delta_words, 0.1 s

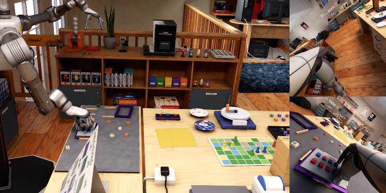R -285 765 1407, 19 98 0, 98 -19 -3, 8, tips 17 34 119, 18 69 124, 7 47 79, -11 44 70. L -351 364 2177, 0 100 0, -93 0 -37, 104, tips 9 10 133, 25 -112 135, 6 -113 135, -11 -113 131. Base. Camera 804, 1 37 93, 100 -4 0

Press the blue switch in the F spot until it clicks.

R right 2 down 2 tipaway 0 open 1t499499505i500500500m500500500r500500500 L right 3 down 1 near 1 tipaway 0 B500500500
